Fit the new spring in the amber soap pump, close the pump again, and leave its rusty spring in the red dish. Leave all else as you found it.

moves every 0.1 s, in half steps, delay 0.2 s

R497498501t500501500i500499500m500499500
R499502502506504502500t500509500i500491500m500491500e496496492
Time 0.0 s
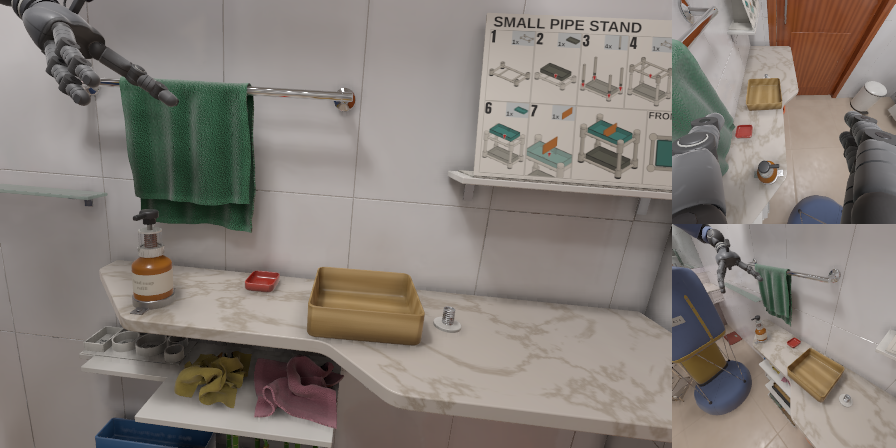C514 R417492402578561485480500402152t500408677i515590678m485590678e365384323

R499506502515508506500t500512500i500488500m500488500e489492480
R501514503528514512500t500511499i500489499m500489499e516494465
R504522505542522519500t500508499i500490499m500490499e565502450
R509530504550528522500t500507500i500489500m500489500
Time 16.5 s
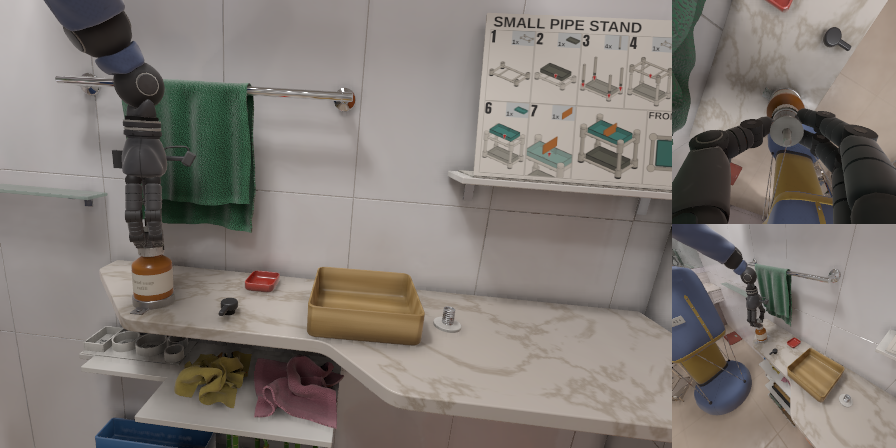C514 R415553414500600500542500409028t500475675i515526677m485526677e413404319

R496496499500426500500
R496496502500454500500
hold
hold
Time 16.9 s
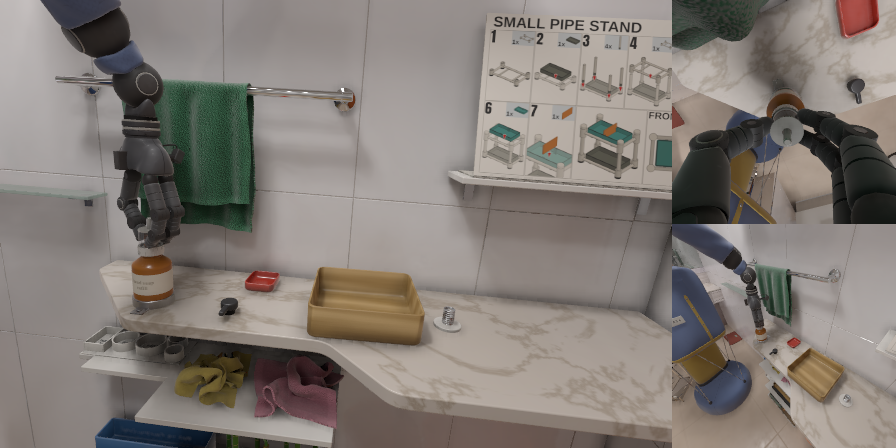C514 R415553414500600500590500456028t500475675i515526677m485526677e405400322

Rt500527488i500478492m500477492
Rt500513495i500490497m500490497
Rt500499500i500501500m500500501
Rt500498500i500502500m500501500
Rt500497500i500502500m500502500
Rt500498500i500502500m500502499
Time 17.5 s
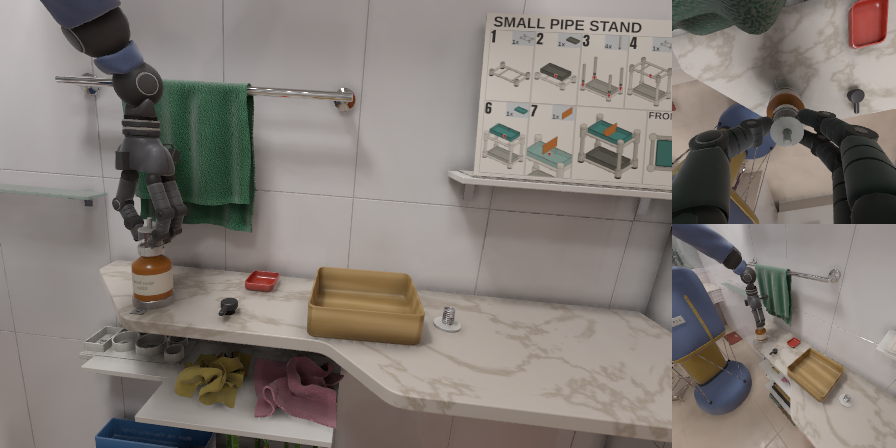C514 R414553414500600500593500463031t500475675i515527677m485528678e405399322

hold
hold
hold
R499498502500518500500i500499500
R499498502500544500500m500499500
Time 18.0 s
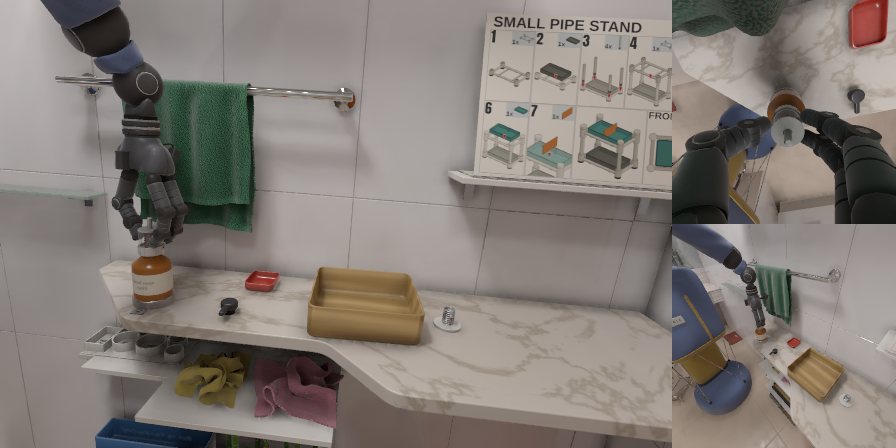C514 R414553414500600500593500463037t500472676i515530677m485531678e405399322

R500500500500572500500e528516490
R500500500500592500500
R499498502500600500500
R499498502500602500500t500498500e540526491
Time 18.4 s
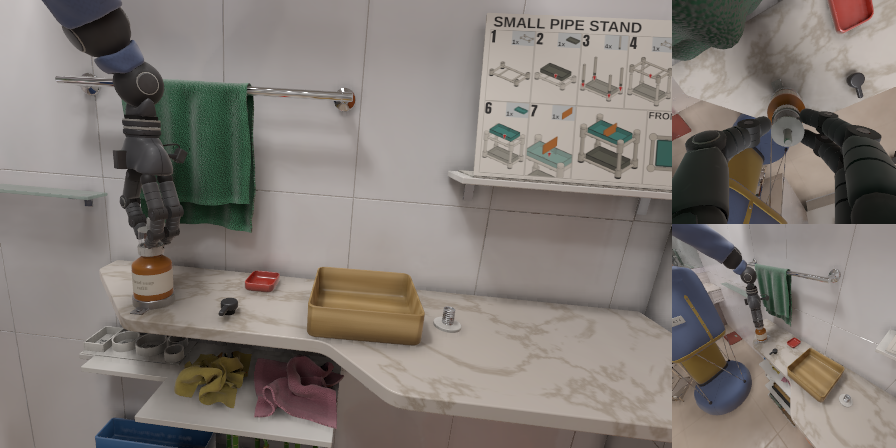C514 R415553414500600500577500437036t500472676i515529677m485531677e408401320

R499498502500604500500
R500498500500604500500e536526493
R500500500500604500500
R500500500500604500500
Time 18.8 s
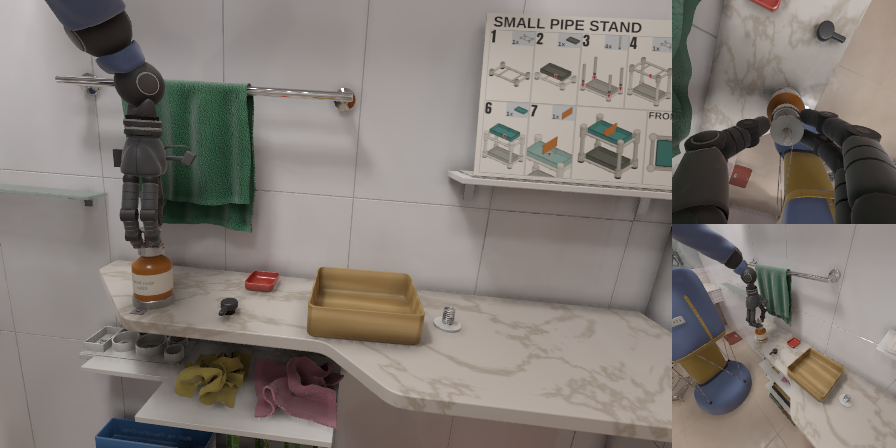C514 R415553415500600500513500401037t500470676i515530677m485530677e417407318

R500498500500602500500e535528495
R500498500498600499500i500501500
R497498501498600499500t500499500m500501500
R498500499500598500500t500498501e531530494
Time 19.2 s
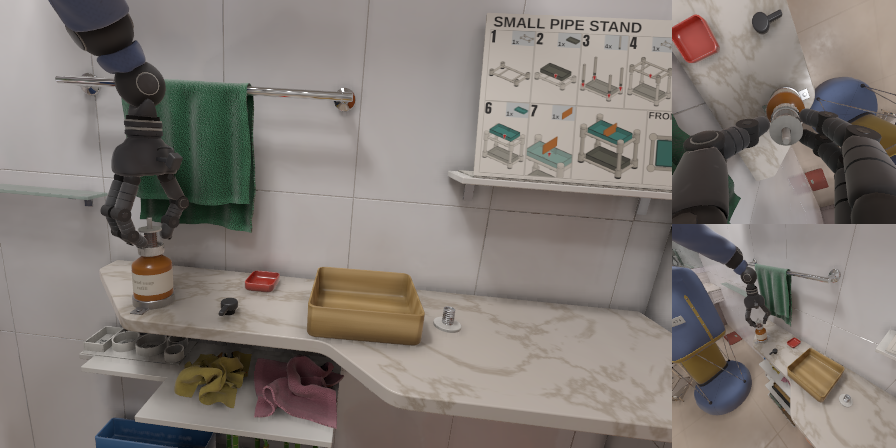C514 R416553414500600500440500420038t500470676i515529677m485530677e425412315

R500500500500598500500
R498498499500598500500i500501501e529528496
R498498499500600500500
R498498499500598500500e529530496
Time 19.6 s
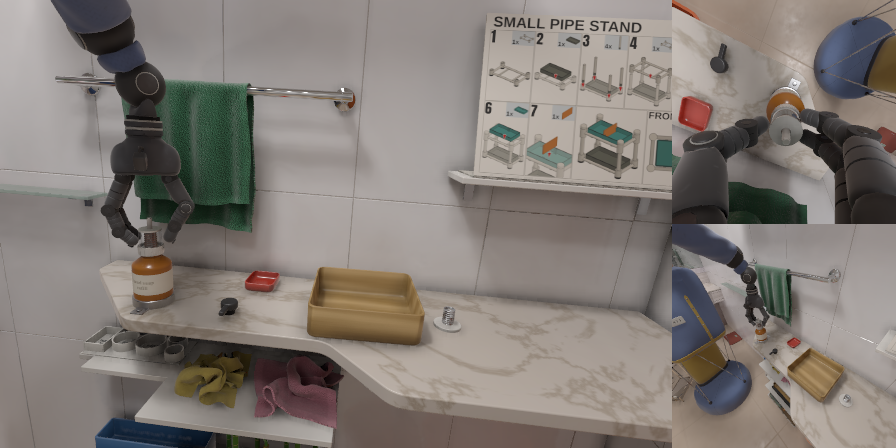C514 R416553414500600500402500480040t500468676i515530678m485531677e431418314

R498500499500598500500m500500501
R496500499500598500500e525528495
R496498499500598500500
R496498499500592500500e523526499
